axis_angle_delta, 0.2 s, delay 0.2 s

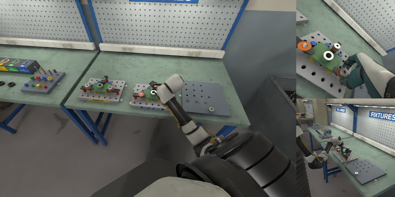R 453 -401 948, 0 0 -100, 83 -56 0, 30, tips 15 24 124, 24 69 125, 6 69 126, -10 40 66, -21 39 60. Base. Head -30 50. Camera 58 -44 1535, 56 -32 -77, -50 -87 0

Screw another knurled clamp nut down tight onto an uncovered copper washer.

position: 0.0 0.0 0.0; rotation: 0.17 -0.08 0.98 3.1; gripper: 1.2; thumb: 0.0 0.0 0.0; index: 0.0 -0.2 0.0; middle: 0.0 -0.2 0.0; ring: 0.0 0.0 0.1; little: 0.0 0.1 0.0
